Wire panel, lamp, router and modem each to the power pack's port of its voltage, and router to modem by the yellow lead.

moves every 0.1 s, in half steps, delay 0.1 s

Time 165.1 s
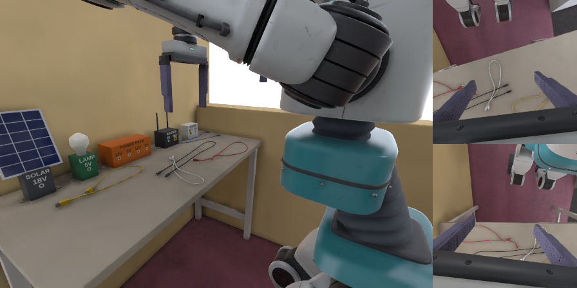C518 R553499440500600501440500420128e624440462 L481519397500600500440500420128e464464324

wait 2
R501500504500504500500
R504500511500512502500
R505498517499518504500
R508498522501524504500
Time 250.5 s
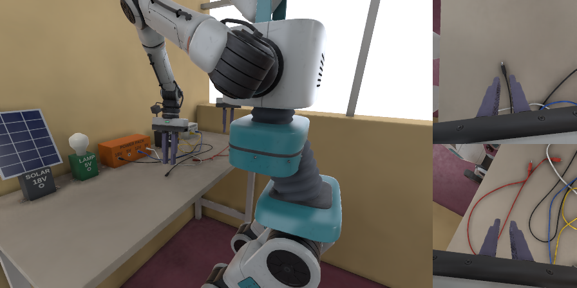C518 R517563501498598483401500514021e593489521 L458576425496599483403500525021e459457383

L494532477e503504507
L494536479
L498530487
L501522496
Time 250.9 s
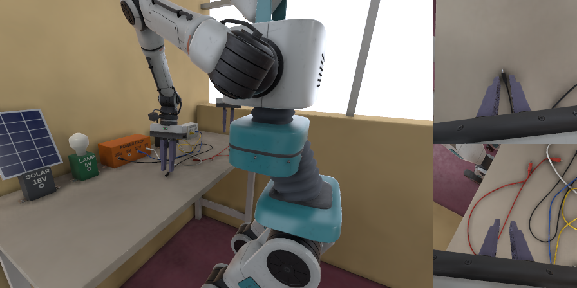C518 R517563501498598483401500514021e593489521 L457583421496599483403501525021e459458384

hold
L498502502
L498500502500500502479
L500500500
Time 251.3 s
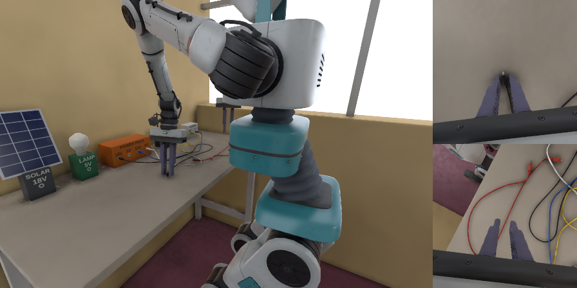C518 R517563501498598483401500514021e593489521 L457586420496599483403501525021e459460385

hold
hold
hold
hold
L496488497500502500500
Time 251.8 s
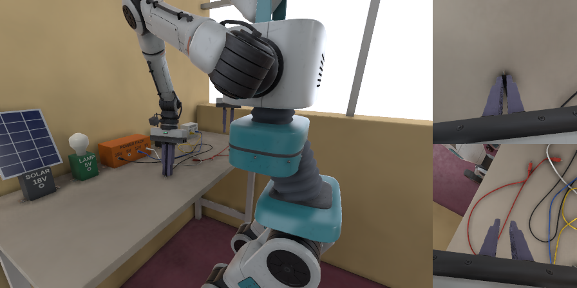C518 R517563501498598483401500514021e593489521 L457586420495598483403500525009e459460386

L493472495500506500500
L480452484500516500500
L464440472500528498500
L439454453500550498500
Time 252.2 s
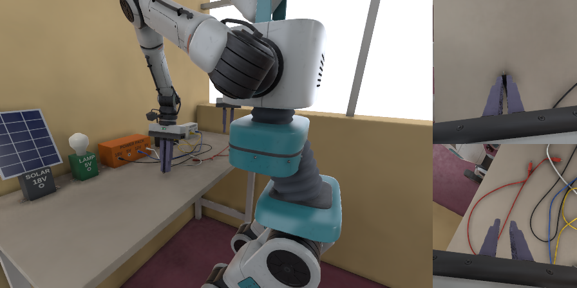C518 R517563501498598483401500514021e593489521 L455580419494598483405499531009e459455382

L417480437498570500500e449498406
L407496429498578500500e430528378
L405500429500580500500e429550358
L405500429500580500500e443564350
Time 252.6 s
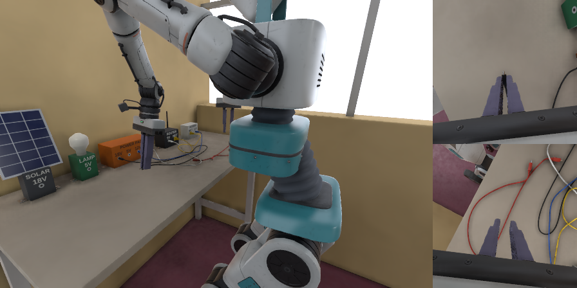C518 R517563501498598483401500514021e593490521 L438573406488599488430501571009e448454360

L403500428500578502500e463572352
L403500428500578502500e482578359
L405500429500580502500e498582368
L405500429500580502500e512578384
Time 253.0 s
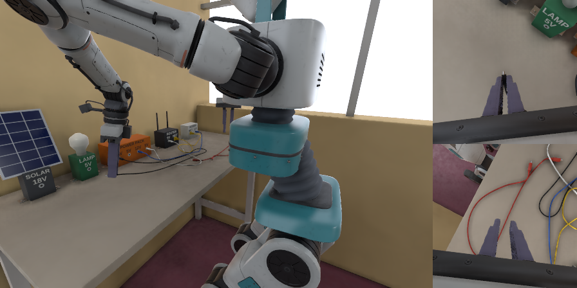C518 R517563501498598483401500514021e593489521 L417573390484599497482500598009e440470328

L407502429500576502500e517558416
L413508440500562500500
L423512454500546500500
L444512472500528502500
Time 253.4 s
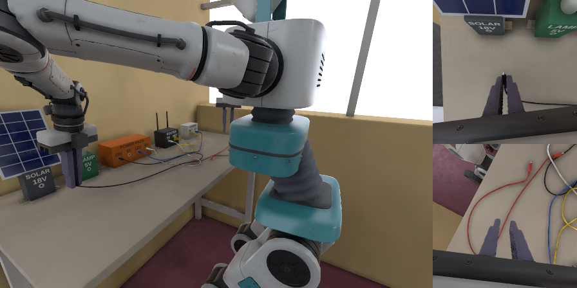C518 R517563501498598483401500514021e593489521 L397574375485599506535500594009e443483309

L466510484500516502500
L485506495
hold
hold
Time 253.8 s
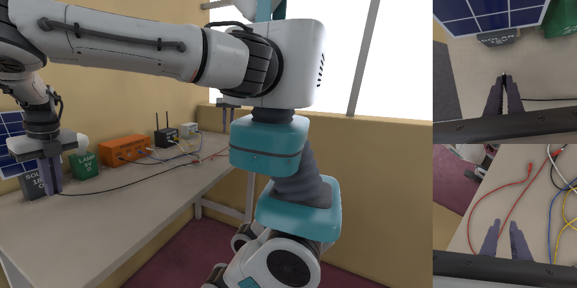C518 R517563501498598483401500514021e593489521 L389576371485599508548500587009e442485309

hold
L491500505
L478502512
L462504522
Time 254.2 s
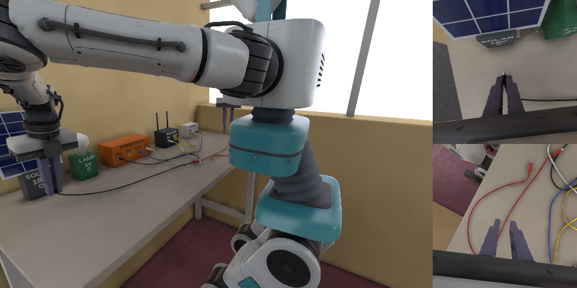C518 R517563501498598483401500514021e593489521 L388576371485599508548500587009e442485310

L453506526500500502500
L457504525
L466502521
L477500514
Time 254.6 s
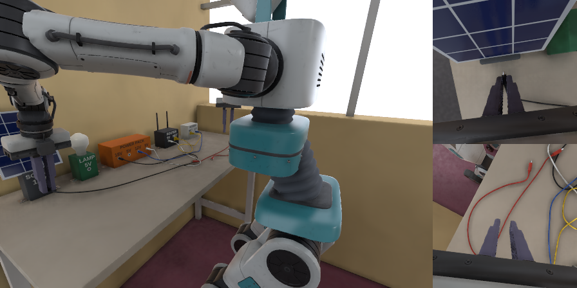C518 R517563501498598483401500514021e593489521 L379577376485599508548500587009e439487319

L485500507
L487500506502500502500
L489500506
L486500508501500504500
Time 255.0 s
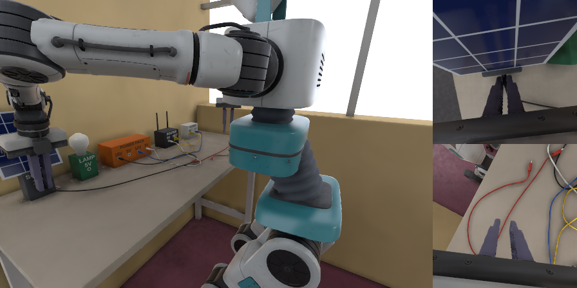C518 R517563501498598483401500514021e593489521 L375577378485598508548500587009e437488323

L486500508
L489498506
hold
L491500505503500505500
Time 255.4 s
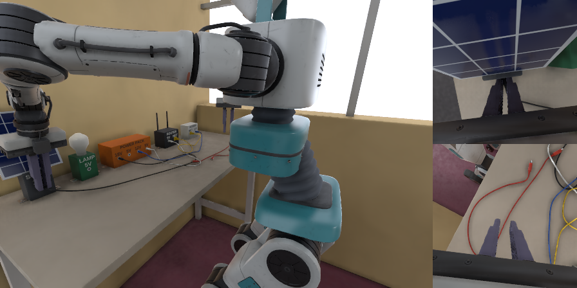C518 R517563501498598483401500514021e593489521 L374577379484598508548500587009e437489324

hold
hold
L496500501500500500500
L500500500498500498512
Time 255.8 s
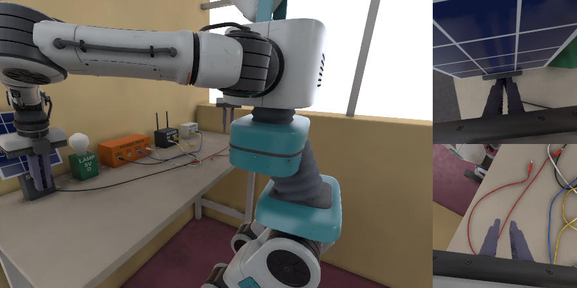C518 R517563501498598483401500514021e593489521 L374577379483598509548500587009e437489324

L502500498
hold
hold
L500498500
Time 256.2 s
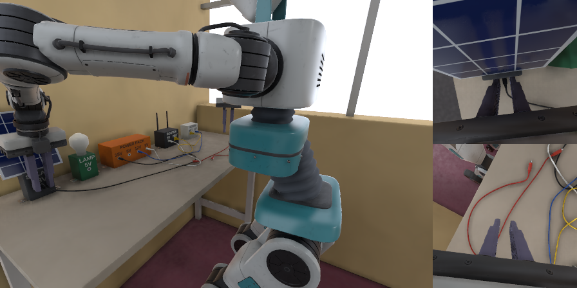C518 R517563501498598483401500514021e593489521 L374577379485598508549500587021e437489324

L507492495
L517482493
L539470495500496500500e509472469
L560464504500492500500e512466466
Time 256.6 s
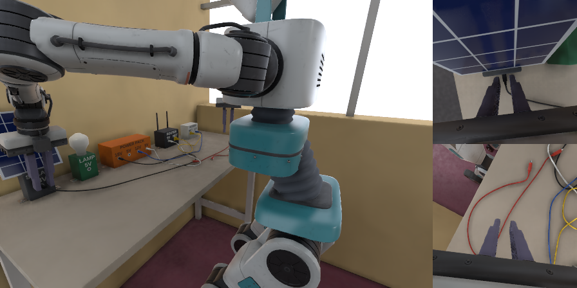C518 R517563501498598483401500514021e593489521 L376576378484598508548500587021e438487322

L578478530500484498500e509470481
L588494556500478498500
L592502569500474498500
L593502571500472500500
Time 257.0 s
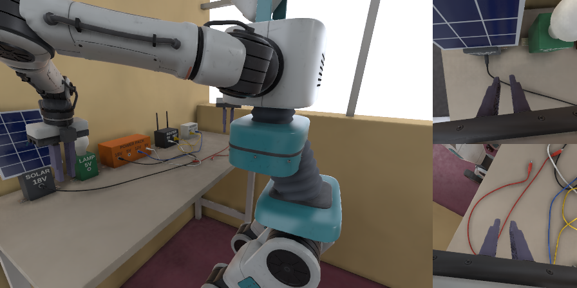C518 R517563501498598483401500514021e593489521 L392571384483598507539500592021e439481318

L594502569500474500500
L592502569500474498500
L591502571500474498500e494484570
L593504571500474498500
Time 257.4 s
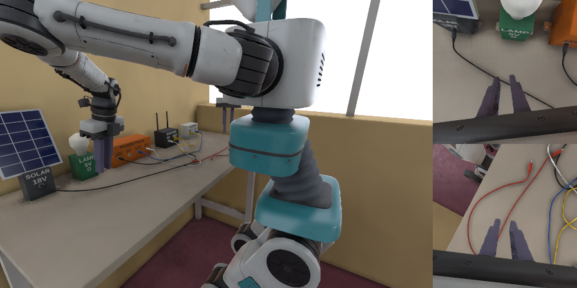C518 R517563501498598483401500514021e593489521 L412571400482598503519500598021e438478329

L593502571500472498500
L592502569500472498500
L592502569500474500500
L593502571500474500500e518496596
